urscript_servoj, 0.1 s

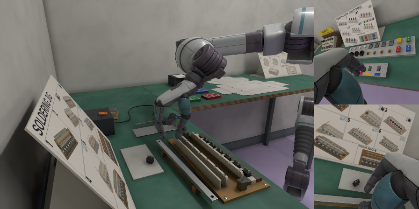R joints 93 77 -63 116 42 -82 97, 717 -503 881, 19 7 -98, 59 -80 6, 11, tips 21 36 153, 23 80 155, 9 54 92. L joints 122 30 -75 113 58 -97 77, 718 -23 1034, 0 0 -100, -100 0 0, 119, tips 22 14 152, 30 -130 154, 6 -130 154. Torso joints 340. Camera 1232 -228 1174, -80 -50 -32, -52 85 -3
servoj([1.6217, 1.3497, -1.0991, 2.0166, 0.7341, -1.4246, 1.6905]) # right
rq_move(232) # right
set_thumb([0.021, 0.036, 0.153]) # right
set_index([0.023, 0.080, 0.155]) # right
set_middle([0.009, 0.054, 0.092]) # right
servoj([2.1363, 0.5217, -1.3058, 1.9751, 1.0133, -1.7001, 1.3388]) # left
rq_move(0) # left
set_thumb([0.022, 0.014, 0.152]) # left
set_index([0.030, -0.130, 0.154]) # left
set_middle([0.006, -0.130, 0.154]) # left
set_torso([0.340])

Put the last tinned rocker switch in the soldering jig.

servoj([1.6445, 1.2356, -1.0764, 1.9200, 0.7232, -1.6589, 1.8579]) # right
set_index([0.023, 0.080, 0.154]) # right
set_middle([0.009, 0.054, 0.093]) # right
servoj([2.1356, 0.5221, -1.3055, 1.9747, 1.0137, -1.6992, 1.3385]) # left
